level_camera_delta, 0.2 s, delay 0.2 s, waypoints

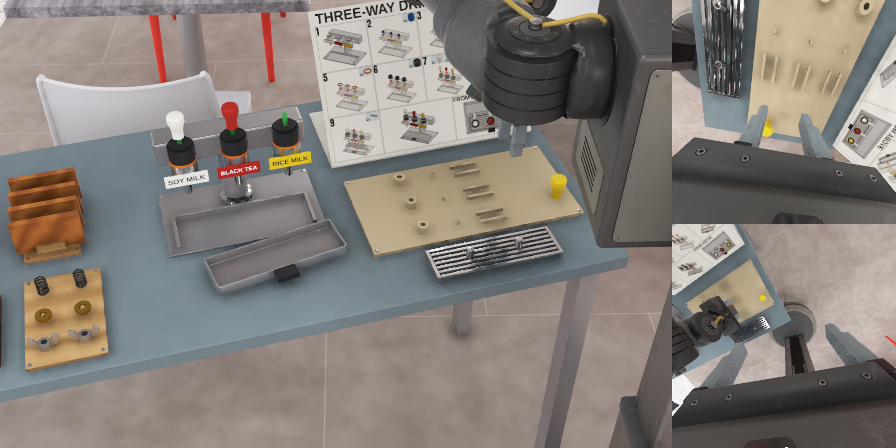R 475 683 1296, 0 100 0, 100 0 0, 110. L 280 996 1309, 0 100 0, -25 0 97, 44. Base. Camera 1131, -2 67 74, 100 3 0

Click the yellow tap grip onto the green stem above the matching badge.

R500500500 L585535505500501500500 B501500500
